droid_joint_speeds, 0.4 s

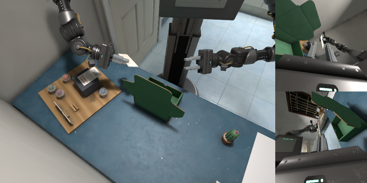R joints 79 84 -110 116 -12 46 -69, 381 -303 254, 9 96 -26, 47 -27 -84, 2. L joints 22 37 -81 126 18 0 -105, 346 -25 230, 39 -90 19, -64 -12 75, 30. Torso joints 866. Base. Camera 874 -157 857, -49 -10 -86, -13 99 -4

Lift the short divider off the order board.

[-0.43, -0.41, -0.32, 0.32, 1.00, -0.37, 0.36, 0.96, -0.73, -0.43, -0.04, 0.15, 0.57, -0.22, -0.65, 0.73, -0.001, 0.000, 0.000, 0.000]
